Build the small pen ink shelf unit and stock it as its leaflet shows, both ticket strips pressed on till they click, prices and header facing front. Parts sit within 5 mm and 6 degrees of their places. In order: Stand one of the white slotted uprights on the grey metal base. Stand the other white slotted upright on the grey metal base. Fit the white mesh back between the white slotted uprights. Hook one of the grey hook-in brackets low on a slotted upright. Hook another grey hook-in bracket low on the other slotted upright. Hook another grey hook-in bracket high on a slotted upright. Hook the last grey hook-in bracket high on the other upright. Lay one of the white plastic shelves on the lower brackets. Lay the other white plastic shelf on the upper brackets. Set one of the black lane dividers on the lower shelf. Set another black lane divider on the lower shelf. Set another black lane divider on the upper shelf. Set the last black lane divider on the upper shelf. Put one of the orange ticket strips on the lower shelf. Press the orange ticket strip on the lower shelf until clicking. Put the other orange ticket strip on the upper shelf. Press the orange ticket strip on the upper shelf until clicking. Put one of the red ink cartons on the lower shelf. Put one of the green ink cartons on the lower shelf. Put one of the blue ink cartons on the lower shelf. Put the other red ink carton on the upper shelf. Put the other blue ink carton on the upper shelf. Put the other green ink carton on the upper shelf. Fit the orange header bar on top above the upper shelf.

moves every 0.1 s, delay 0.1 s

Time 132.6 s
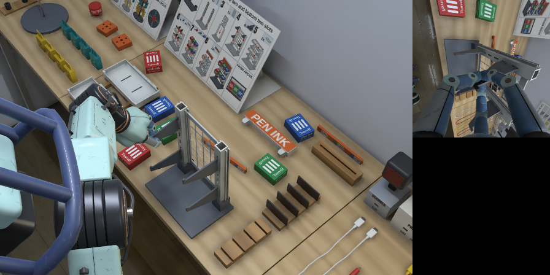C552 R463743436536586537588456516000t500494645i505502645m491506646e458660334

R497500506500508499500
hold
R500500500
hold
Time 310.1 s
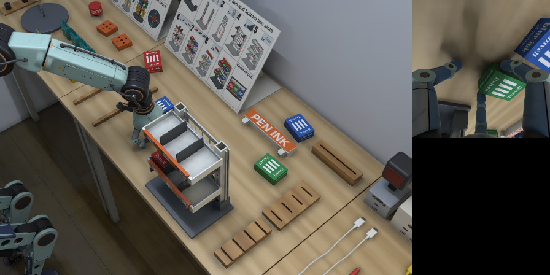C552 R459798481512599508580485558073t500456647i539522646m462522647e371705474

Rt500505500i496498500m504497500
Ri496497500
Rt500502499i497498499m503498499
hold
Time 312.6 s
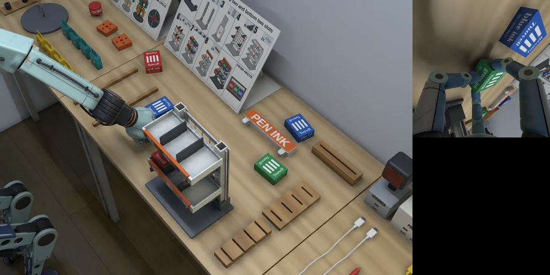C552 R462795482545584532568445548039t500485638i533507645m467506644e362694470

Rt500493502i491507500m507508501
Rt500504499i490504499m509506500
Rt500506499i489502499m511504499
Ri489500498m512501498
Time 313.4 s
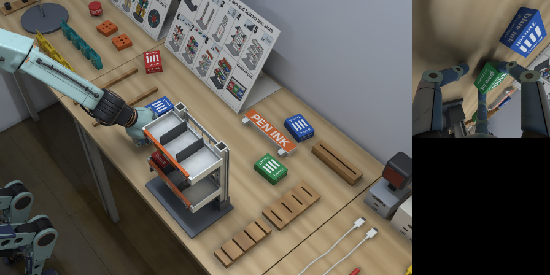C552 R462795482545584532568445548059t500468647i534520648m466522649e362694470

Ri484496495m517495495
Ri483496495m518495495
Ri482495495m519495495
Ri481495495m520495494
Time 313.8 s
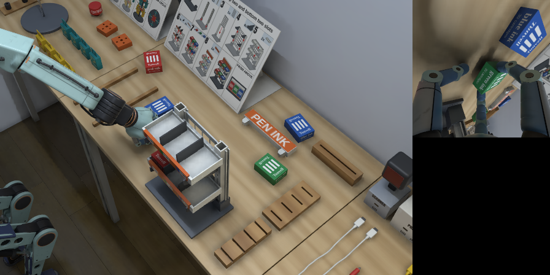C552 R462795482545584532568445548057t500468647i533519648m466519648e362694470

R500499500i480495494m521495494
R500495500i479496494m522495494
R500489500i478496493m522495493
R500483500i477496493m523495493
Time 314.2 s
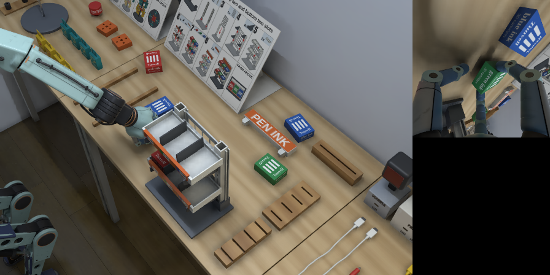C552 R462794482545584532568445548056t500468647i533517647m467517647e362694470

R500478500i476496493m524495493
R500480500i476496493m525496493
R500485500i475496492m526496492
R501491500i474496492m527496492
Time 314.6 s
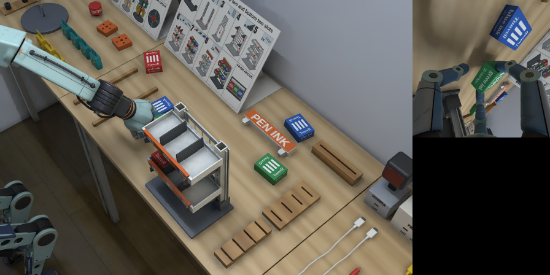C552 R461786482545584532568445548055t500468647i533517647m467516647e359690470

R500497500i473496492m528496491
Ri472496491m529496491
Ri471495491m530496491
Rm530496490
R496497496i470495490m531496490
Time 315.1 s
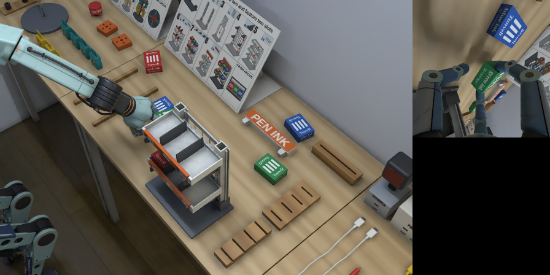C552 R462784482545584532568445548055t500468647i533517647m467516647e358690470

R490493492501500501500i469495490m532496489
R481487485503501502500i468495490
R473482478504502502500i467495489m533496489
R466477472504502503500m534496488
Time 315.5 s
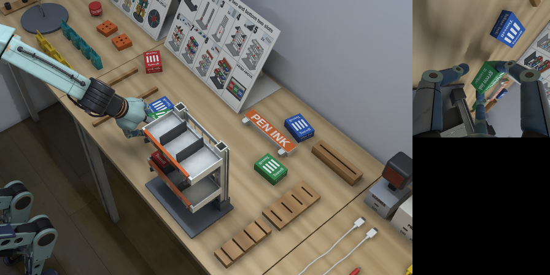C552 R455780477543584534570445546055t500468647i533517647m467516647e354686468

R462472467504501503500i466495488m535496488
R464470461503500501500i465495488
R469469456502499498500i465495487m536496487
R477470451501498497500i464494487m537495487
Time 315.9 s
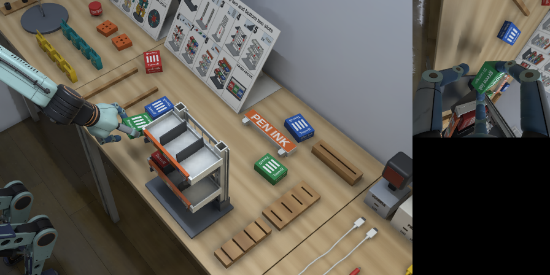C552 R440768462543582537571444542055t500468647i533517647m467516647e342678465

R485473446499498496500i463494486m538495486
R493477443498499497500
R498481441498499498500i462494485m539495485
R506487440498499499500i461494485m539495484
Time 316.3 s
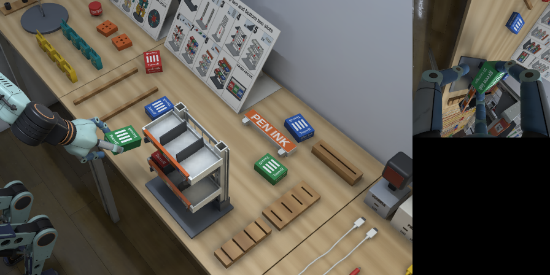C552 R435757441546580538567441544054t500468647i533517647m467516647e336675459

R515493441i460494484m540495484
R524499446499498500500
R529504455498497500500i459494483m541495483
R530507466498497500500m542495483
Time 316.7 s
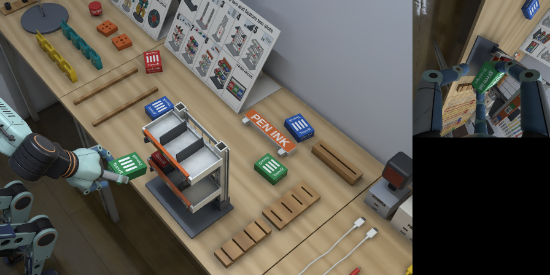C552 R442754413545581537566442548054t500468647i533517647m467517647e346682444

R528508478498498499500i458494482m542495482
R523508489498499499500i457493482m543495482
R517506498499499499500m543494481
R510503502i457494481m544494481
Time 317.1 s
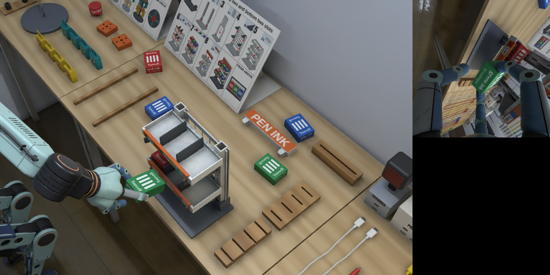C552 R453757405543582537564443551054t500468647i533517647m468517647e356695433

Rm544494480
Ri456494481
hold
R500500500i456494480m544495480
R502501501500499500500
